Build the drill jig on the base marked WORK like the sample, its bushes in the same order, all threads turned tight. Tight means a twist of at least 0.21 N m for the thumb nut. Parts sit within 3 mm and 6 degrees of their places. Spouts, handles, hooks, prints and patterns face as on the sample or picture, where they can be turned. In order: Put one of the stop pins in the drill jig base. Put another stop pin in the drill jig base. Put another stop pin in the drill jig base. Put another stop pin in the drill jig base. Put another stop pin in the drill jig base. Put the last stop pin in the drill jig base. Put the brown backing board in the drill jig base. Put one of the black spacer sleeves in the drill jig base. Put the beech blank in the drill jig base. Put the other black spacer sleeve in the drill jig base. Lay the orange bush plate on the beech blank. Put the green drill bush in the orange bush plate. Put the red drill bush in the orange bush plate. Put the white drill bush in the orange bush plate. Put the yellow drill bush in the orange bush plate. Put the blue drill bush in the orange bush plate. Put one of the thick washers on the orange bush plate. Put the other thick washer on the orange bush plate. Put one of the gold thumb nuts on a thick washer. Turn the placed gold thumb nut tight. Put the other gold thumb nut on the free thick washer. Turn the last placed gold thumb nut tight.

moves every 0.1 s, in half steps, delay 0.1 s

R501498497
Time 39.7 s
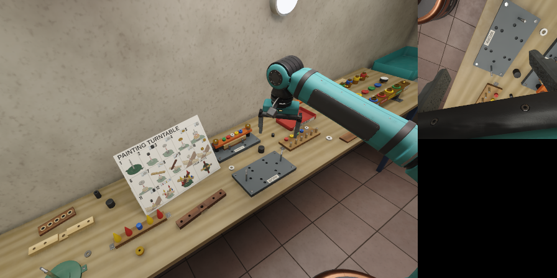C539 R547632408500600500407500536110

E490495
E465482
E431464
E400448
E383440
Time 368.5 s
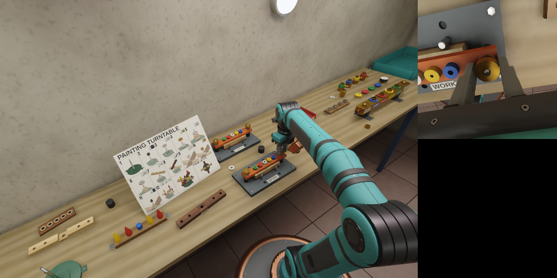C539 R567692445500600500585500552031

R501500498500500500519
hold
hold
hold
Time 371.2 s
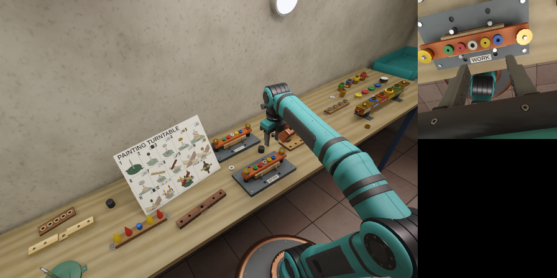C539 R551666435500600500585500552050

hold
hold
hold
hold
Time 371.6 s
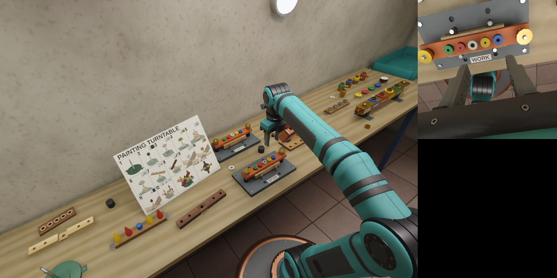C539 R551666435500600500585500552050

done
